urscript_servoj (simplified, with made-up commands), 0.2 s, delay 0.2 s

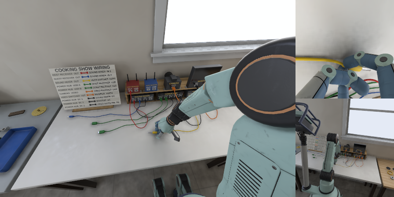R joints 0 10 132 47 32 -126, 335 96 0, 5 39 -92, 10 91 40, 14, tips 0 28 102, 8 1 130, -8 1 130. Torso joints 164. Base. Head -8 45. Camera 61 199 596, 70 -10 -71, -14 -99 0
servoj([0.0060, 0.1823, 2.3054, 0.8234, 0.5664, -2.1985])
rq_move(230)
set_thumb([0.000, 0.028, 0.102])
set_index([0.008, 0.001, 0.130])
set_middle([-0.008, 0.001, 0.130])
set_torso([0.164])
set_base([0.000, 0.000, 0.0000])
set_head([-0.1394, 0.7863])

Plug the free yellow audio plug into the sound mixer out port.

servoj([0.0028, 0.1646, 2.3071, 0.8043, 0.5695, -2.1519])
rq_move(254)
set_thumb([0.000, 0.028, 0.099])
set_index([-0.002, 0.000, 0.123])
set_middle([0.004, 0.001, 0.122])
set_base([0.000, 0.000, 0.0001])
set_head([-0.1394, 0.7878])
